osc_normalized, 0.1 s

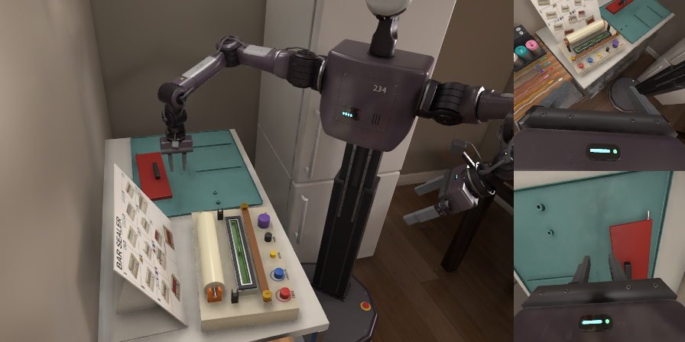R 291 -581 990, 0 1 -100, 66 -75 -1, 34. L 469 217 1288, -2 -67 -74, -100 3 0, 110. Base. Camera 1256 188 1830, -75 -35 -57, -46 89 6

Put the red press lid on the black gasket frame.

[-0.034, -0.165, -0.021, 0.000, -0.001, 0.029, 0.38, 0.000, 0.000, 0.000, 0.000, 0.000, 0.000, -1.00, 0.000, 0.000, 0.000]
